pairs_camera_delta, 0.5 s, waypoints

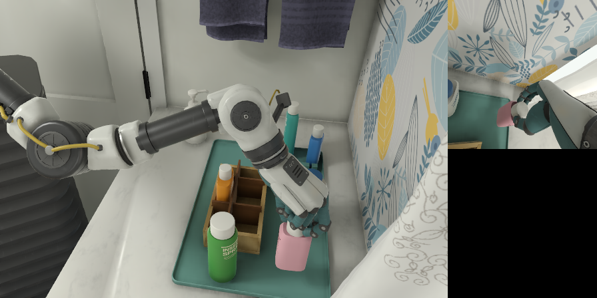R 126 124 643, 0 78 63, 84 34 -42, 27, tips 15 25 124, 24 67 125, 6 68 125, -10 41 57, -22 41 51. Base. Camera 674, 1 -78 -62

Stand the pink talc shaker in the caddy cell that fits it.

position x=-30 y=-97 z=+80 rotation rx=-0.1 ry=+1.2 rz=+1.3 grip=-15 thumb thumb_x=+1 thumb_y=+11 thumb_z=-2 index index_x=-1 index_y=-4 index_z=-1 middle middle_x=+0 middle_y=-5 middle_z=-2 ring ring_x=-1 ring_y=+1 ring_z=-1 little little_x=+0 little_y=+0 little_z=+0 | base forward=+0 left=+0 turn_left=+0.0
